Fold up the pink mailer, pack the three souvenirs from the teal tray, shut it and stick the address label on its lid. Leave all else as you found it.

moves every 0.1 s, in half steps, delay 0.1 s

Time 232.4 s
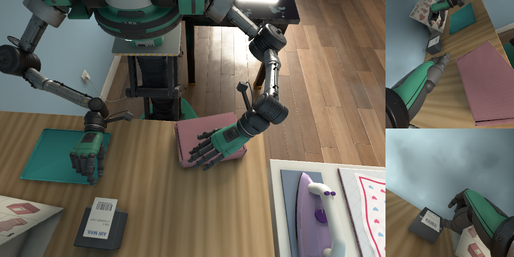C562 R427649288503565424503424435021t515522625i515572625m506543574r490540566l479539560e349621378 L522648314503600501594497535028t555396574i526359600m504347602r482356598l460378585e564617398

L532514588e551416589
L522512568e543388564
L505508546502504501500e515466541
L505508538502502501500e488564540
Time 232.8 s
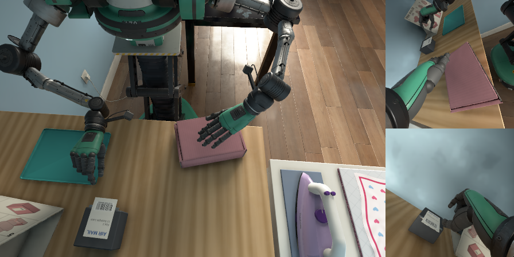C562 R428649288503565424503424435021t515522625i515572625m506543574r490540566l479539560e349621378 L528651333504600501594496534028t555396574i526359600m504347602r482356598l460378585e574600418

L516508538e481582546
L520508544
L521510561
L525514579
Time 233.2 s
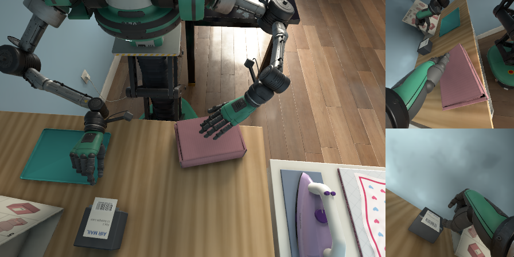C562 R428649288503565424503424435021t515522625i515572625m506543574r490540566l479539560e349621378 L530653340503600501594497534028t555396574i526359600m504347602r482356598l460378585e571612425

L525518583
L522524576
L510534548
L497544520
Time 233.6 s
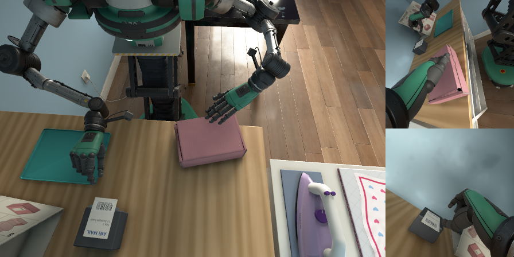C562 R428649288504565424503424435021t515522625i515572625m506543574r490540566l479539560e349621378 L536658358503600501594497534028t555396574i527358600m504347602r482356598l460378585e563623445

L494542504
L495536502
L499530504
L499526504
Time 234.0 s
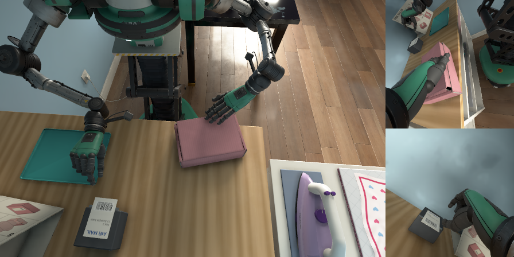C562 R428649288503565424503424435021t515522625i515572625m506543574r490540566l479539560e349621378 L535666359503600501594497534029t555396574i527358600m504347602r482356598l460378585e562624446

L499516502
Lm500500501
hold
L500500500m500501502
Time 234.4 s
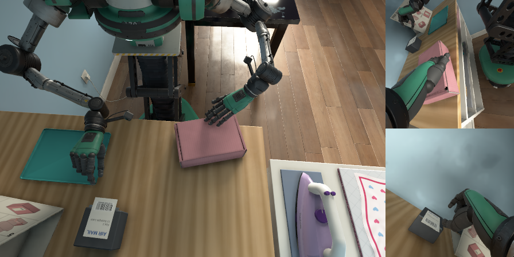C562 R428649288503565424503424435021t515522625i515572625m506543574r490540566l479539560e349621378 L535669360503600501594497534029t555396574i527358599m504346601r482356598l460378585e561625447

hold
L501502492m500501501
L504502482m501500500
L506504477
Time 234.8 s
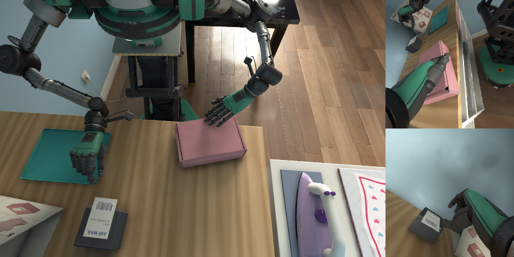C562 R428649288503565424503424435021t515522625i515572625m506543574r490540566l479539560e349621378 L535669358503600501594497534029t555396574i527358599m505346601r482356598l460378585e562624445

L504506476m499501501
L504510484m499501501
L501516492m498501501e505494493
L501518498m498502502
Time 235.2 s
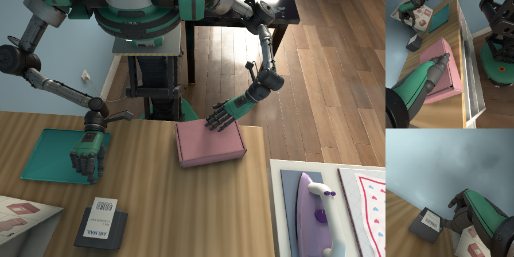C562 R428649288503565424503424435021t515522625i515572625m506543574r490540566l479539560e349621378 L536671354503600501594497534030t555396574i527358599m506345600r482356598l460378585e563624442

L500518500m498503503
L500518500m498503504
L500516500i500499498r501500500
L500514500i500499498m498505506
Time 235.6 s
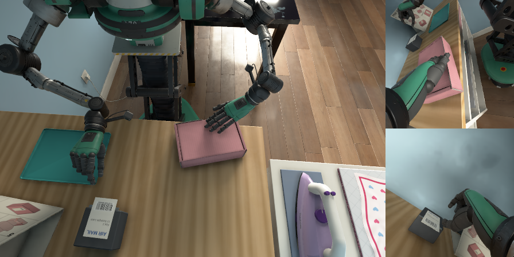C562 R428649288503565424503424435021t515522625i515572625m506543574r490540566l479539560e349621378 L536674354501600500594499534031t555396574i527357598m505343598r482355597l460378585e563624442

Li500499498m497507507
Li500499497m497507508
Li500499497m497507508
L500510500i500499497m497506507r500501502
L500514500i500499496m497508508
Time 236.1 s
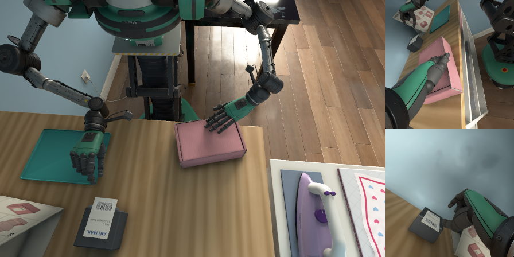C562 R428649288503565424503424435021t515522625i515572625m506543574r490540566l479539560e349621378 L536674354499600499594501534031t555396574i527357598m505344598r482355597l460378585e562625442

L500516500m497508509
Li500501499m497508509r501500500
L500516500i500500499m496507509
Li500500501m496508510r500501500
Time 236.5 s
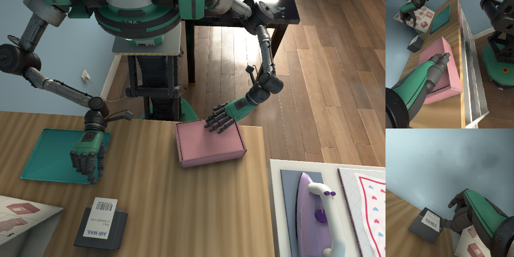C562 R428649288503565424503424435021t515522625i515572625m506543574r490540566l479539560e349621378 L536675354499600499594502534031t555396574i527357595m505343597r482354596l460378585e562625442

L499516502i500497498m496510511r500501501
L499516502i500498499m496511513r500503504
L500516500i500500501m496512514r500504504
L500518500i500502503m497513514r500504505
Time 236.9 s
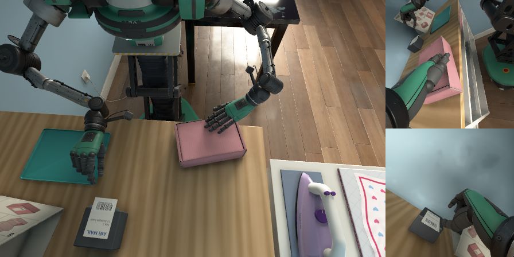C562 R428649288503565424503424435021t515522625i515572625m506543574r490540566l479539560e349621378 L536675354498600498594503533033t555396574i527354594m504342596r482353595l460378585e562625443

Lm497513515r500504505
Li500502502m497514515r500505506
Lm497516516
Li500502502m496515516r501506506
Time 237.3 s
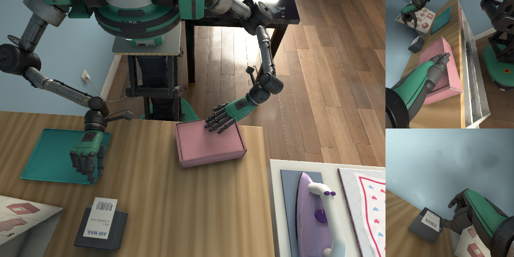C562 R427649288503565424503424435021t515522625i515572625m506543574r490540566l479539560e349621378 L536675354497600497594504533032t555396574i527355595m505343597r482353596l460378585e562626443

Lm497517517
Lm497518517
L504516501i500501502m497518517
L504512501m497519518r501505505
L506508502r501505506
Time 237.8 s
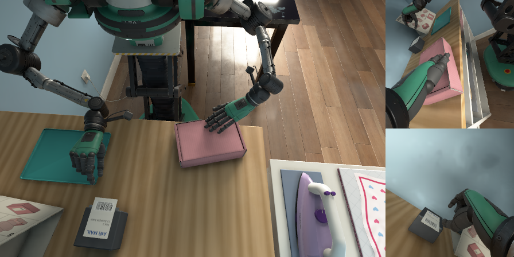C562 R427649288503565424503424435021t515522625i515572625m506543574r490540566l479539560e349621378 L536675354497600497594504533031t555396574i527356597m504345599r482355597l460378585e562626442

L508506503i501500500m497519518
L508506503i500499499m497519517r500503504
L508506503
L508506503i500499499m497519517
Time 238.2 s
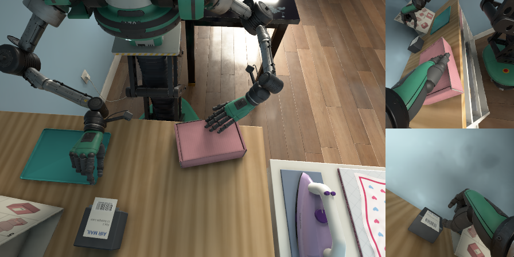C562 R427649288503565424503424435021t515522625i515572625m506543574r490540566l479539560e349621378 L536674354499600499594502533030t555396574i527356597m504346601r482357600l460378585e562625442

L508506503i500501500r501503503
L508506503
L506506502i500500499
L506506502i500499499m499516514r501501501
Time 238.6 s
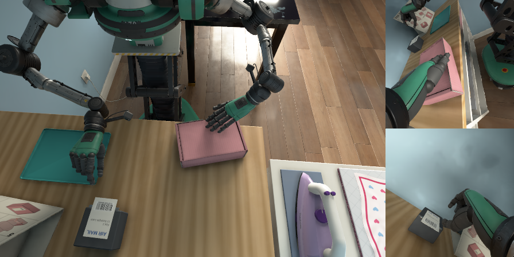C562 R427649288503565424503424435021t515522625i515572625m506543574r490540566l479539560e349621378 L536673354500600499594501533029t555396574i527357597m503348603r482359602l460378585e562625442

L506504502r501500500
L506504502m499515513
L506504502m500514512r500497497
L506502502m500513512r499496496
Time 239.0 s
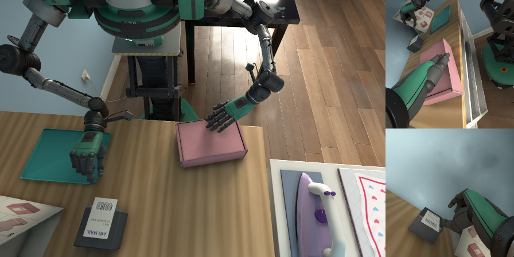C562 R427649288503565424503424435021t515522625i515572625m506543574r490540566l479539560e349621378 L536672354500600500594500533029t555396574i527356596m503349605r483359602l460378585e563624442

L506502502m500512511
Lm500511510
Lm500512510r500499499
Lm500511510r500500499
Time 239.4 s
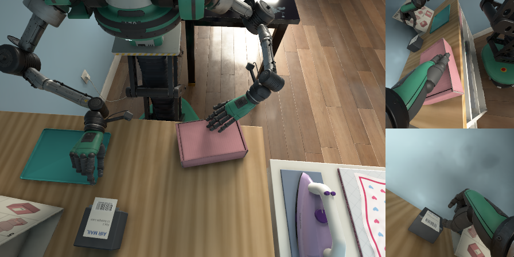C562 R427649288503565424503424435021t515522625i515572625m506543574r490540566l479539560e349621378 L536672354501600500594499534028t555396574i527356596m503350606r482355598l460378585e563624442

Lm501510509
L504504501
L504502501
L504500501m501509508
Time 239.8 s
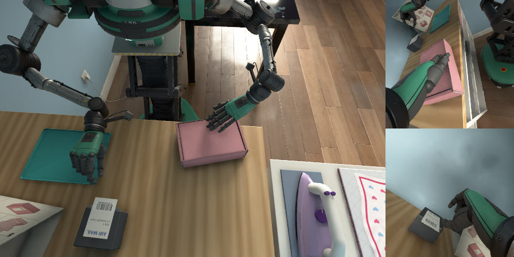C562 R427649288503565424503424435021t515522625i515572625m506543574r490540566l479539560e349621378 L536671354501600500594499534028t555396574i527356596m504350606r482355597l460378585e563624442

L504498501m501506506r500500501
L501496503m500505504
L501496503m500504503
L502494501m500502502r500500499
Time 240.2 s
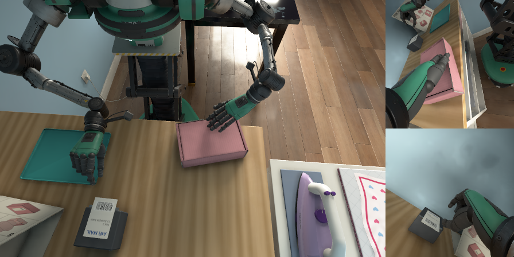C562 R428649288503565424503424435021t515522625i515572625m506543574r490540566l479539560e349621378 L537670354502600501594498534027t555396574i527356596m504353609r482355598l460378585e563624442

L502494501m500501501r500499498
L500492500m500500499r500500499
L500492500m500495495
L500492500m500493493r500501501
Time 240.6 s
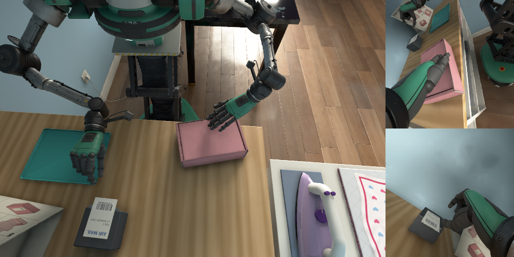C562 R428649288503565424503424435021t515522625i515572625m506543574r490540566l479539560e349621378 L537669354503600501594497534026t555396574i527356596m504354609r482355597l460378585e564623442

L500492500
L500490500
L500488500m500499499
L500484500
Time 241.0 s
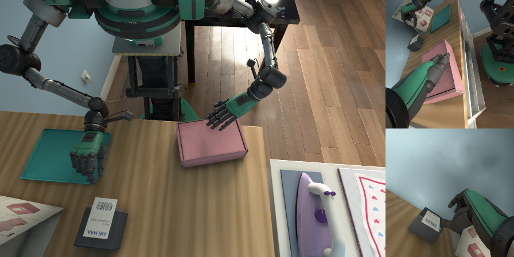C562 R428649288503565424503424435021t515522625i515572625m506543574r490540566l479539560e349621378 L537667354503600501594497534030t555396574i527356596m504347603r482355597l460378585e564623441

L500480500
L498480499
L498486499
hold
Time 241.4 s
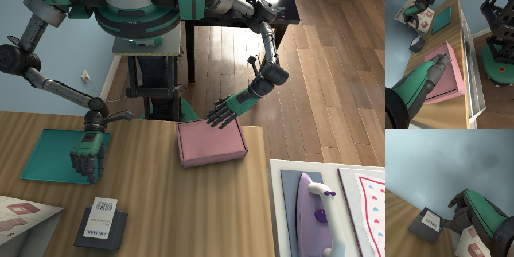C562 R428649288503565424503424435021t515522625i515572625m506543574r490540566l479539560e349621378 L537663354503600501594497534030t555396574i527356596m504347602r482355597l460378585e564622441

hold
hold
R500540500t500504499i500496500
R501578498498500499500
R499584491t500501500i500499501
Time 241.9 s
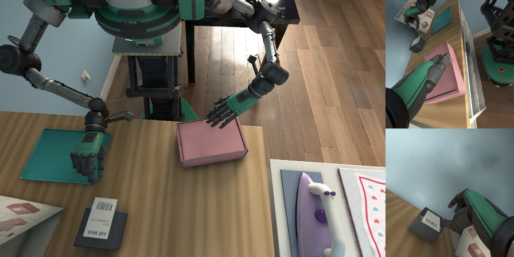C562 R428652288503565424503424435020t515523625i515571625m506543574r490540566l479539560e350622379 L537663354503600501594497534030t555396574i527356596m504347602r482355597l460378585e564622441

R500566481498500499500t501511498i501492498m500500499r500500499l500500499e525520494
R500548470t500501500i500499500m500500501r500500501
R503534463t501508498i501491498m500500499r500500499
R503522463t499496501i499503501m500500501r500500501
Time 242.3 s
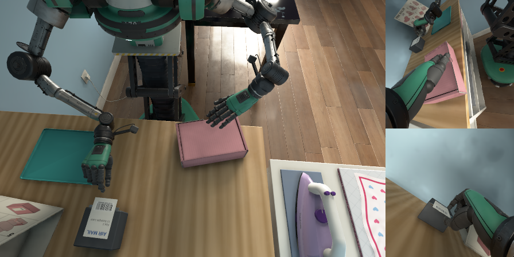C562 R428667283504564423503423436010t515529624i516566625m506543574r490540566l478539559e357628377 L537663354503600501594497534030t555396574i527356596m504347602r482355597l460378585e564622441

R501512467l501500500
R499504468
R501502473
R500502483t500499500
